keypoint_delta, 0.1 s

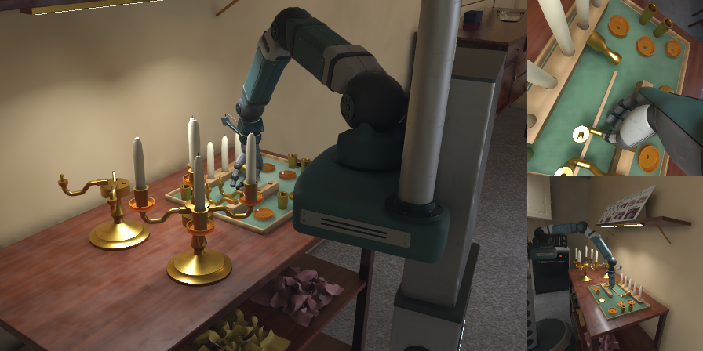R -66 690 1517, -49 80 -35, 66 60 45, 13, tips 15 33 124, 24 61 125, 6 60 125. Base. Camera 1503, 1 40 92, 100 -2 0

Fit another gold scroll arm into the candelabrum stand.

R498504499496498497502503501t500500500i500500500m500500500 B500500500
